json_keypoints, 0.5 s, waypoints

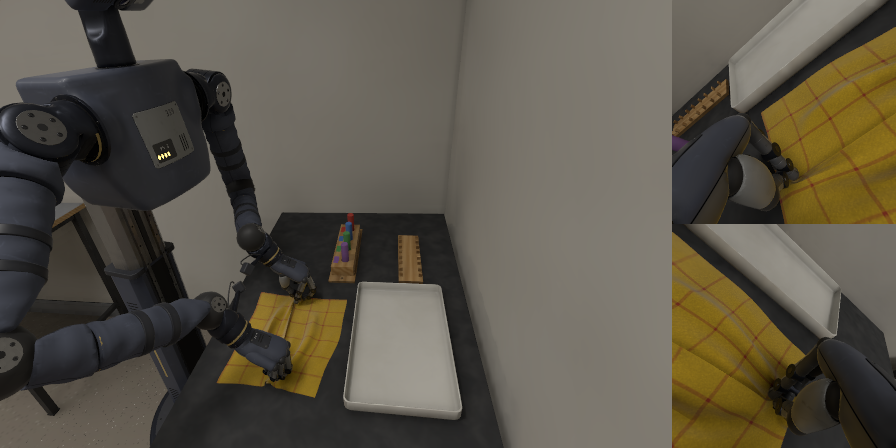R 387 -162 17, 1 0 -100, 98 20 0, 0, tips 13 40 122, 23 46 124, 5 46 124, -10 43 56, -22 42 51. L 335 67 17, 1 -1 -100, -98 -21 0, 0, tips 11 -47 119, 21 -42 122, 6 -62 122, -10 -43 57, -22 -41 52. Camera 714 -588 685, -31 81 -50, 95 32 -7
{"right": {"points": [386.6, -161.4, 137.1, 377.4, -163.9, 17.1, 397.0, -159.8, 17.2], "thumb": [13.4, 39.8, 122.1], "index": [23.3, 46.5, 124.5], "middle": [5.0, 46.4, 124.1], "ring": [-9.9, 42.7, 56.3], "little": [-21.8, 41.8, 51.3]}, "left": {"points": [334.8, 67.6, 137.4, 325.7, 64.8, 17.3, 345.2, 69.0, 17.4], "thumb": [11.3, -46.8, 118.5], "index": [20.8, -41.7, 122.4], "middle": [5.6, -61.9, 122.0], "ring": [-9.9, -42.8, 57.0], "little": [-22.1, -41.4, 51.7]}}

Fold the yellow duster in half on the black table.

{"right": {"points": [386.9, -161.9, 134.9, 377.7, -164.6, 14.9, 397.3, -160.5, 14.9], "thumb": [18.4, 61.5, 111.7], "index": [18.9, 33.9, 118.3], "middle": [5.0, 36.0, 117.1], "ring": [-10.0, 42.8, 56.0], "little": [-21.5, 41.8, 51.2]}, "left": {"points": [335.6, 68.0, 153.4, 296.6, 59.0, 33.3, 375.7, 75.7, 33.5], "thumb": [14.9, -9.5, 124.7], "index": [23.9, -84.2, 125.6], "middle": [6.7, -84.8, 125.6], "ring": [-9.8, -40.9, 64.6], "little": [-21.3, -39.1, 58.4]}}
